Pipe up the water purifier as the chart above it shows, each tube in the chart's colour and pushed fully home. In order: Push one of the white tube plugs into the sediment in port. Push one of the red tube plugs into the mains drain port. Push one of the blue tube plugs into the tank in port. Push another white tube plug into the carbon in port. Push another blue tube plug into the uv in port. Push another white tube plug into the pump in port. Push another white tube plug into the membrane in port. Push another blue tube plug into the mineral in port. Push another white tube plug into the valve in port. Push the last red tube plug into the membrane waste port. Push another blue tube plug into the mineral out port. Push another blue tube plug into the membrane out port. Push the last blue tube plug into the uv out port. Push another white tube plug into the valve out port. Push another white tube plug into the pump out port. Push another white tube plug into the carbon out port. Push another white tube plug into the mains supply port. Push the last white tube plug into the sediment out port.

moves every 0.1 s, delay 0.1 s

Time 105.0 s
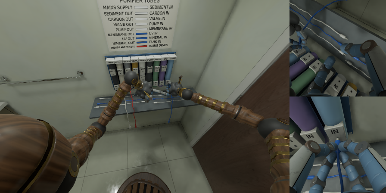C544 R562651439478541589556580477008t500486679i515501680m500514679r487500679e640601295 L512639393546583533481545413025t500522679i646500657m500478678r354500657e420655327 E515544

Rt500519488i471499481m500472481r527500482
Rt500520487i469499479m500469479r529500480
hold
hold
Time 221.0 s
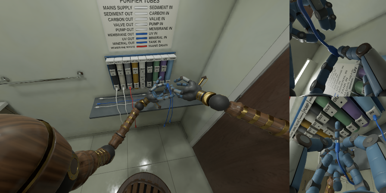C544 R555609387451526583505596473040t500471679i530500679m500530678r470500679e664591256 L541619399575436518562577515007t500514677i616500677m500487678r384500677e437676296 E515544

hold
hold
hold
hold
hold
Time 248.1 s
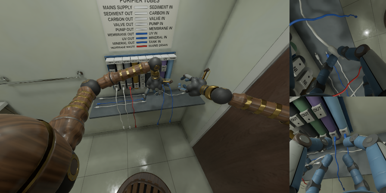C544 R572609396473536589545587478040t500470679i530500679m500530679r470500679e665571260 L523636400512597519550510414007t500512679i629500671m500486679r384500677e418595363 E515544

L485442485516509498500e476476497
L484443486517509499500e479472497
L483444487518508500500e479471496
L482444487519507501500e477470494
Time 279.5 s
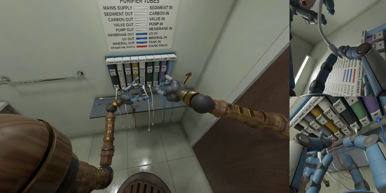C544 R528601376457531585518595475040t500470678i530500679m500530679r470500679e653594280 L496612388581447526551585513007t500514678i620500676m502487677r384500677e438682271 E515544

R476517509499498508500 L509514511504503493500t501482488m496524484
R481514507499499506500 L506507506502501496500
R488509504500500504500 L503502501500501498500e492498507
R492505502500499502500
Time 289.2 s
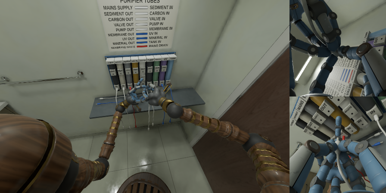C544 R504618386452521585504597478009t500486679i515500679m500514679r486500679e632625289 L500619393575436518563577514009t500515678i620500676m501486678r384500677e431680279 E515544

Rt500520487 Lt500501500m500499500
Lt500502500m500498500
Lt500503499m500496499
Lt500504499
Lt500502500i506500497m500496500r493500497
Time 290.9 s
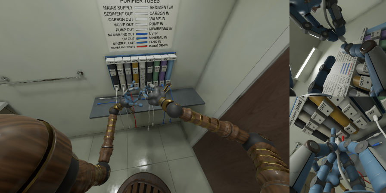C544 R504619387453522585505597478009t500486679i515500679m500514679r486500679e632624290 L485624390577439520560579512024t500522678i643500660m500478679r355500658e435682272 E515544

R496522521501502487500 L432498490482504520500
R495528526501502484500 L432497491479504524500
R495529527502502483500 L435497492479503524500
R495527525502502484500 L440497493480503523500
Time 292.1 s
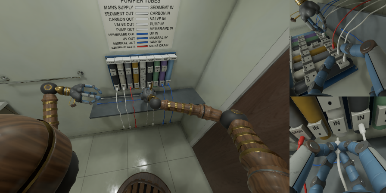C544 R500650421476538589555581480009t500486679i515500679m500514679r486500679e612610315 L410633387583550526480569430024t500522679i643500660m500478679r355500658e373654283 E515544

R499501508 L475534523482482523500e480476513
L476535524482481523500
R501499500 L475535525483481524500
L475535526483481524500
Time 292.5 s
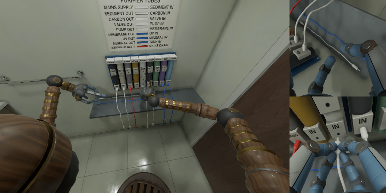C544 R499651426476538589555581480009t500486679i515500679m500514679r486500679e609610316 L397650398553581525483539409024t500522679i643500660m500478679r354500658e365643289 E515544

L476535526483481523500e494470536
L479533525484483522500e489460536
L481530521486485520500e492460536
L486522515490489515500e501474530
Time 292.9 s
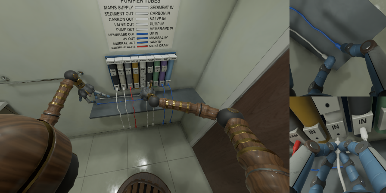C544 R499651426476538589555581480009t500486679i515500679m500514679r486500679e609610316 L382668410512599508504507400024t500522678i643500660m500478679r354500658e360625307 E515544

L492514509494493509500e506487522
L498506504
L501501500500499502500
L502499499501500501500
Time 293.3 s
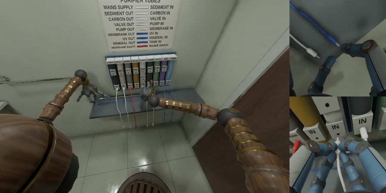C544 R499651425476538589555581480009t500486679i515500679m500514679r486500679e609610316 L378674414500600500513500401024t500522678i643500660m500478679r354500658e361621312 E515544

L502499499
hold
hold
L502499499
hold
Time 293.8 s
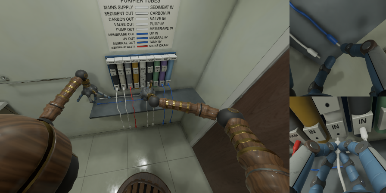C544 R500651425476538589555581480009t500486679i515500679m500514679r486500679e609610316 L379674414500600500513500401024t500522678i643500660m500478679r354500658e361621312 E515544

R502499498 L502499499
hold
R501499499
hold
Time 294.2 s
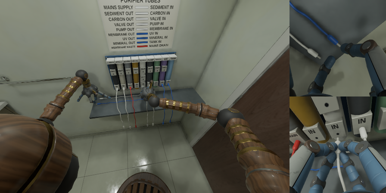C544 R500651425476538589555581480009t500486679i515500679m500514679r486500679e609610316 L379674414500600500513500401024t500522678i643500660m500478679r354500658e361622312 E515544

R500499500 L501502498
R500498501 L503506498
R500498504499500500500 L505512499
R499498506 L507518499500499500500
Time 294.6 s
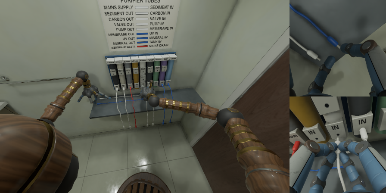C544 R500651426476538589555581479009t500486679i515500679m500514679r486500679e609610316 L380676414500600500513500401024t500522678i643500660m500478679r354500658e362623312 E515544

R498498507 L506519499
R499499507500501500500 L503516498
R500499505 L501511498500500500500
R500499503 L501506499
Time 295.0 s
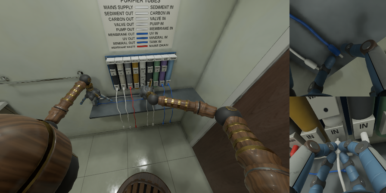C544 R499651430477539589554581478009t500486678i515501679m500514679r486501679e607608318 L381685413500600500514500401024t500522679i643500660m500478679r354500658e364627311 E515544

L501503499
R501499502
R500499502 Lm501499501
Lt500501501
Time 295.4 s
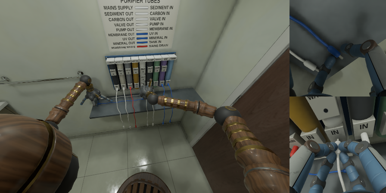C544 R499651431477539589554581478009t500486678i515501679m500514679r486501679e606608319 L381685414500600500514500401023t500522678i643500660m500479678r354500658e364627312 E515544

Lm501498501
Lt500500501i503500497m501500501
R500499505 Lt500496501m500504501
R500499509
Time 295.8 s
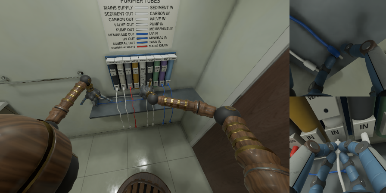C544 R498651431477539589554581478009t500486678i515501679m499514679r486501679e605608319 L381685414500600500514500401023t500521679i643500660m500479679r354500658e364627312 E515544

R499499512 Lt500495500m500505500
R499498515 Lt500495500m500506500
R499498517 Lt500495500m500505500
R499499515 Lt500498499m500503498
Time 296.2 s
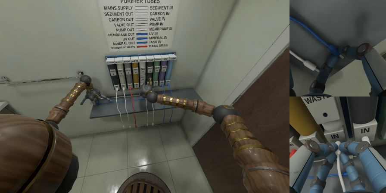C544 R498651435477540589554581478009t500487678i514502679m499516679r486501679e603607321 L381685415500600500514500401011t500515679i642500661m500485679r354500658e364627313 E515544

R499500514 Lt500491494i501500499m501514491r504500504
R500500510 Lt500485490i497500502m501524484r508500506
R501500504 Lt500481488i494500505m500528481r508500506
R502500498 Li493500505r508500506
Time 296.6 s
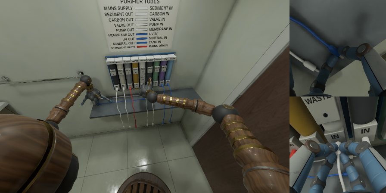C544 R498651435477540589555581478009t500488677i514502678m499516679r486501679e603607321 L381685415500600500514500401008t500514678i638500665m500486678r360500663e364628313 E515544

R501500498 L501500500i495500503r508500506
R500499498 L500496499i496500503r508500505
L500489498i493500504r508500505e497494502
R500499499 L501483498r508500505e496491503
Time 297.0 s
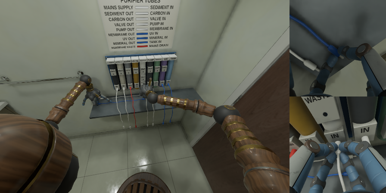C544 R499651433477539589554581478009t500487678i515502679m499515679r486501679e605607319 L381685414500600500514500401007t500514678i632500669m500487678r370500669e364627312 E515544

L501483498i496500502r508500505
L501488499i495500503r509500505
L501493499i494500503
hold
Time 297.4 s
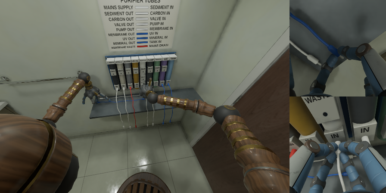C544 R499651433477539589554581478009t500487678i515501679m499515679r486501679e605607319 L382679414500600500514500401007t500514678i624500674m500487678r380500675e363624312 E515544

Lr503500501
Li497500501r503500501
Rt500517490i474499484m501474484r526500484
Rt500507496i489500494m500489494r511500494 L501494497501501498500i497500501
Rt500499500i500500499m500501500r499500500 L502489494503503496500
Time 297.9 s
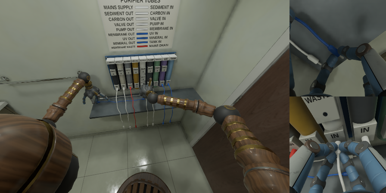C544 R499651433477539589554581478009t500486678i515501679m499515679r486501679e605607319 L382679413500600500514500401007t500514678i617500676m500487678r384500677e363624312 E515544

R500499500i501500500 L504482489505505492500
Rt500499499i501500499m500501499r499500499 L506475485506507489500
Rt500498499i502500499m500502499r498500499 L507466481508510486500e491506476
Rt500496500i504500500m500504500r495500500e497502500 L510460478511512482500e491508472
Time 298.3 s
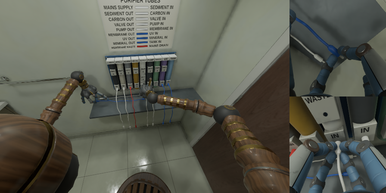C544 R499651433477539589554581478014t500484678i517502679m499518679r484501679e605607319 L384670409514599507505507400007t500514678i616500677m500487678r384500677e360627305 E515544

R501498498t500489501i511499500m501510500r488499500 L511453474513514479500e494512471
R502496497t500488501i512499500m501512500r488499500 L511448472514516477500e497513474
R504492495i509499500m501509500 L511445472513516476500e499510481
R505489492m500504500 L510444473513516476500e501507488
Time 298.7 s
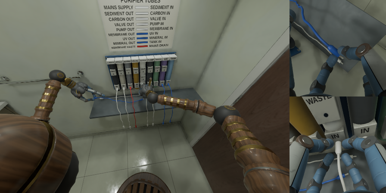C544 R499650433477539589554581478035t500473679i527501678m500527679r473500679e605608319 L390648398547586520489528405007t500514678i616500677m500487678r384500677e357632291 E515544

R508482487 L509443475513517477500e501504495
R511474482 L507443477512517478500e500500501
R517466476 L505442478512516478500e500497506
R526462473 L504441479511516479500e500495510
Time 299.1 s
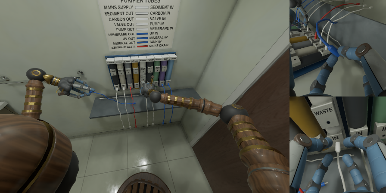C544 R503641426477539589554581478039t500471679i530501679m500530679r470500679e611604318 L394622388576562519480551416007t500514678i616500677m500487678r384500677e357634287 E515544

R537465473500500501500 L503440480511516480500e500492515
R547472476499500502500 L504441482511516480500e497488514
R554477478500500503500 L506443483511515481500e493484509
R558479479500499503500 L509447484510514481500e497489512
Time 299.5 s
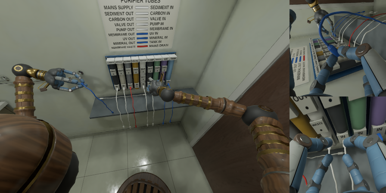C544 R520627415476539589553582478039t500471679i530501679m500530679r470500679e628596309 L395596379594534507480570431007t500514678i616500677m500487678r384500677e356630291 E515544

R559480480500499503500 L515456488509512482500e506500516
R559481480500500503500 L523466492509509484500e514510516
R559481480500500503500 L534478496508507485500e519518514
R559481480500500503500 L542488499506505486500e527527514
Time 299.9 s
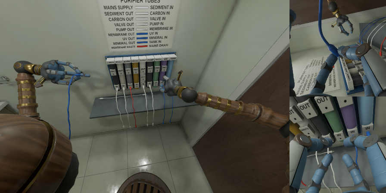C544 R548618405474537589548585479039t500471679i530501679m500530679r470500679e653588283 L405577374599508494490584446007t500514678i616500677m501487678r384500677e359631297 E515544

R557482481500500503500 L550500503505502488500e534536512
R553483482 L556508506505499490500e537538507
R541487486500500502500 L559513507504498490500m497526482e538537503
R527491490 L561515507504498490500e539535501
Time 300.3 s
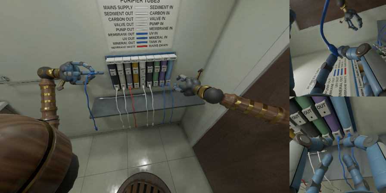C544 R568611398473536589546586479039t500471679i530501679m500530679r470500679e663581266 L426578376600494493502588452007t500514678i616500677m501487678r384500677e369643300 E515544

R514495495 L561516508503498491500e540532500
L561516509503498491500e541529500
L561516509504498491500e541527499
L562516508504498491500e541525498
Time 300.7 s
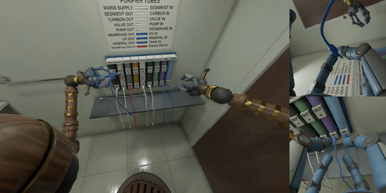C544 R573609396472536589545587479039t500471679i530501679m500530679r470500679e666577259 L452584380598480495516589457007t500514678i616500677m501487678r384500677e387658300 E515544

L562516507503497491500e541522497
L561516508503497491500e539519496
R498497495500499502500 L562516508504497491500
R496494491499499503500 L561516508504497492500
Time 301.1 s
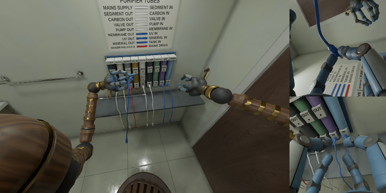C544 R573609396472536589545587479039t500471679i530501679m500530679r470500679e665577259 L479591384594467497530588463007t500514678i616500677m501487678r384500677e404668298 E515544

R493489484499499506500 L560519509504496492500
R488484477498498509500e504502487 L558521510506494491500e533511495
R485482472498498511500 L556526511508490490500e532511491
R482481471498497513500 L553529512509486490500e532510489
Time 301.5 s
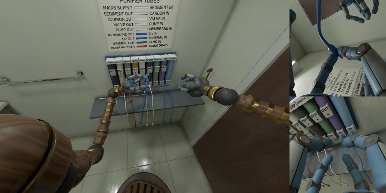C544 R569604388467535588535591477039t500471679i530501679m500530679r470500679e666577254 L505599388589454500544586474007t500514678i616500677m501487678r384500677e420673296 E515544

R479488477498497513500 L547531512509484491500
R476497486497497512500 L540531512510484492500
R474507498498498511500 L532530512509485494500
R472514507499498509500 L525526511507486495500t501482488m496526483
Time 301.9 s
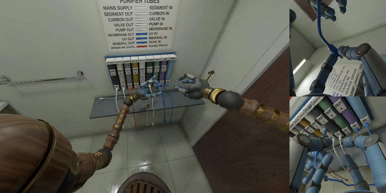C544 R559600381457530585518595475039t500471679i530501679m500530679r470500679e667583251 L525612395580442510559581499007t500514678i616500677m501487678r384500677e433677292 E515544

R473517510498498508500 L517519508505489496500
R477516509499498507500 L511512504504492497500
R483512506499499505500 L505506501
R488507503500499503500
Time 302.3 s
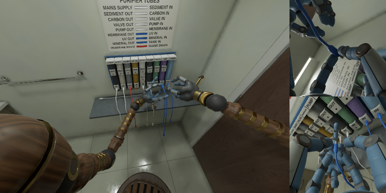C544 R549608385451527583507596473039t500471679i530501679m500530679r470500679e662598258 L532619397575436517562577514007t500513678i616500677m500487678r384500677e438678290 E515544

R493503501
R497501500500500500500
R499499499
hold
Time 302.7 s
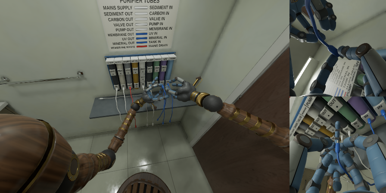C544 R547609386451526583505596473039t500471679i530501679m500530679r470500679e660602260 L532620398575436517562577514007t500513678i616500677m500487678r384500677e439678290 E515544

R499499499
hold
L498498499
R497499499 L497498499
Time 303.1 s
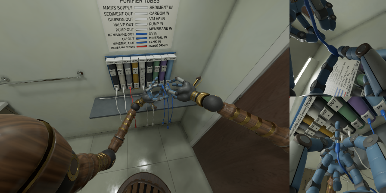C544 R547609386451526583506596473039t500471679i530501679m500530679r470500679e660602260 L532620398575436517562577514007t500513678i616500677m500487678r384500677e439678290 E515544

L497498499
hold
hold
hold
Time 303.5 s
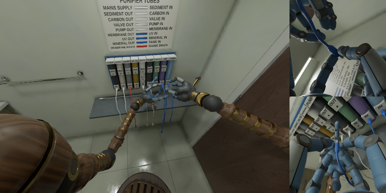C544 R546609386451526583506596473039t500471679i530501679m500530679r470500679e660602261 L532619398575436517562577514007t500513678i616500677m499487678r384500677e439678290 E515544

hold
hold
hold
hold
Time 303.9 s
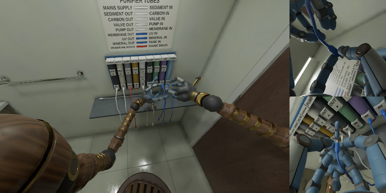C544 R546609386451526583506596473039t500471679i530501679m500530679r470500679e660602261 L532619398575436517562577514007t500513678i616500677m499487678r384500677e439678290 E515544

hold
hold
hold
hold
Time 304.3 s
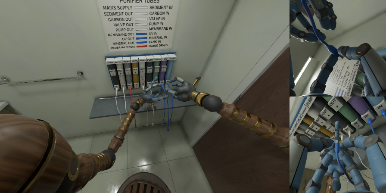C544 R546609386451526583506596473039t500471679i530501679m500530679r470500679e660602261 L532619398575436517562577514007t500513678i616500677m499487678r384500677e439678290 E515544

hold
hold
hold
hold
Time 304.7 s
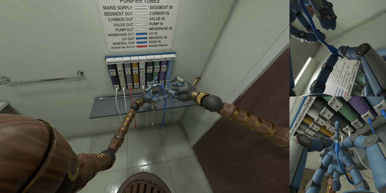C544 R546609386451526583506596473039t500471679i530501679m500530679r470500679e660602261 L532619398575436517562577514007t500513678i616500677m499487678r384500677e439678290 E515544

hold
hold
hold
hold
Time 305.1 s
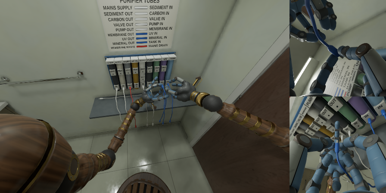C544 R546609386451526583506596473039t500471679i530501679m500530679r470500679e660602261 L532619398575436517562577514007t500513678i616500677m499487678r384500677e439678290 E515544

hold
hold
hold
hold
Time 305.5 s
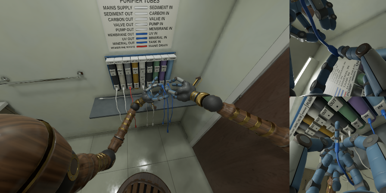C544 R546609386451526583506596473039t500471679i530501679m500530679r470500679e660602261 L532619398575436517562577514007t500513678i616500677m499487678r384500677e439678290 E515544

hold
hold
hold
hold
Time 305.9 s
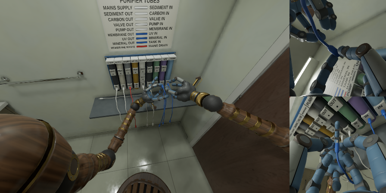C544 R546609386451526583506596473039t500471679i530501679m500530679r470500679e660602261 L532619398575436517562577514007t500513678i616500677m499487678r384500677e439678290 E515544

hold
hold
hold
hold
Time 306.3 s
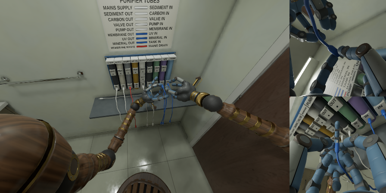C544 R546609386451526583506596473039t500471679i530501679m500530679r470500679e660602261 L532619398575436517562577514007t500513678i616500677m499487678r384500677e439678290 E515544

Lt501482488m499526482
hold
hold
hold
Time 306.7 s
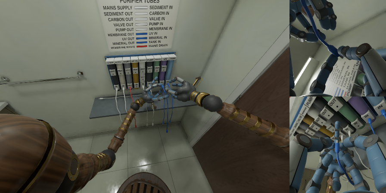C544 R546609386451526583506596473039t500471679i530501679m500530679r470500679e660602261 L532619398575436517562577514007t500513678i616500677m500487678r384500677e439678290 E515544

hold
hold
hold
hold
